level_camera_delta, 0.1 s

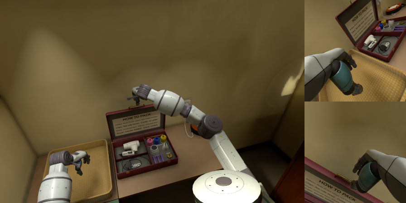R -140 777 1139, -9 95 29, -27 -30 91, 29, tips 21 33 153, 29 83 155, 5 83 154. L -477 1024 749, -1 100 0, -17 0 -99, 66, tips 22 -15 154, 30 -101 155, 5 -101 154. Base. Camera 1249, -2 57 82, 100 3 0

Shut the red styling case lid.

R499506501500500500500t500500500i500500500m500500500 L500500500t500500500i500499500m500500500 B500500500
